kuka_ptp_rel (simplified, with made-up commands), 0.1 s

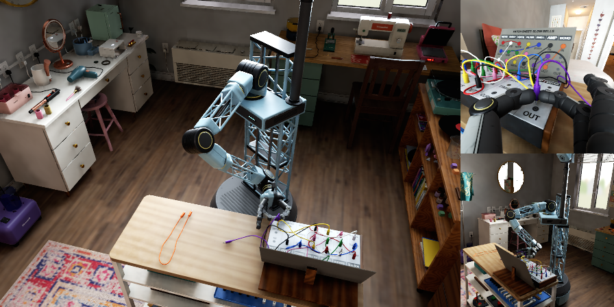R joints -18 99 32 121 -41 -98 39, 333 548 85, 47 88 0, 88 -47 2, 4, tips 0 -15 158, 30 95 176, 0 12 160, -30 95 177. Torso joints 619. Base. Camera 1189 1318 1410, -46 -62 -63, -80 60 0

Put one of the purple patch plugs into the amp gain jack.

PTP_REL {A1 0.01, A2 0.10, A3 -0.09, A4 -0.08, A5 -0.09, A6 -0.03, A7 0.04}
GRIP(0.0)
